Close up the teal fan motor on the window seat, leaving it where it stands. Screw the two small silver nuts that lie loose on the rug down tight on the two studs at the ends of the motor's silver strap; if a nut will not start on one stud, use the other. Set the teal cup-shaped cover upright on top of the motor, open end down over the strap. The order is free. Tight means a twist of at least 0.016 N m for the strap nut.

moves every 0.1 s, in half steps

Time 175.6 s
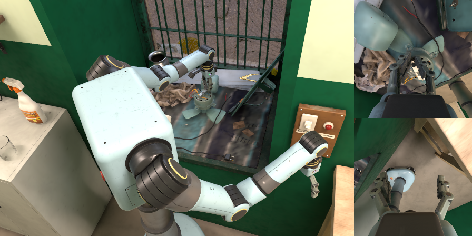C547 R587774412499600500545500411104e520743379 L509801577500600500540500408009e454729521

L499502498500506500500
L499502498500508500500
L499502498500508500500
L500500500500506500500
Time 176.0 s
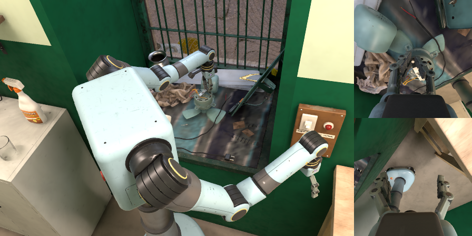C547 R587774412499600500545500411104e520743379 L509802577500600500535500406009e454729521

L498500501500506500500
hold
hold
L499500498
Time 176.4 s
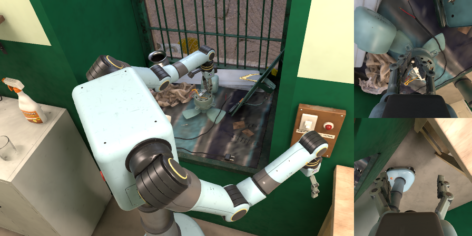C547 R587774412499600500545500411104e520743379 L509802577500600500533500405009e454729521

hold
hold
hold
L500500500500500500506
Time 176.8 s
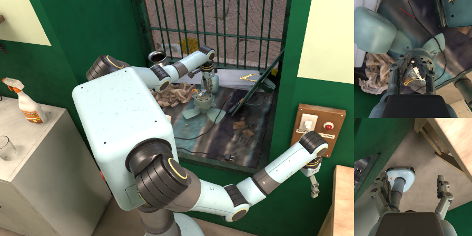C547 R587774412499600500545500411104e520743379 L509802577500600500533500405009e454729521

L500498500500498500500
L501496502500488500500
L501496502500476500500
L501498504500470500500
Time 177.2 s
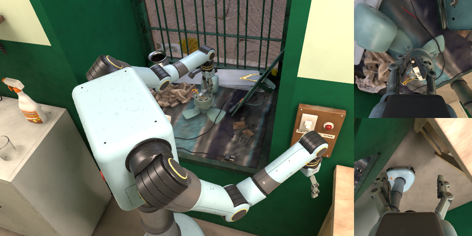C547 R587774412499600500545500411104e520743379 L509802577500600500541500409016e455728521

L501500504500470500500
L499500504500470500500
L499498503499470498500
L501498502501480497500
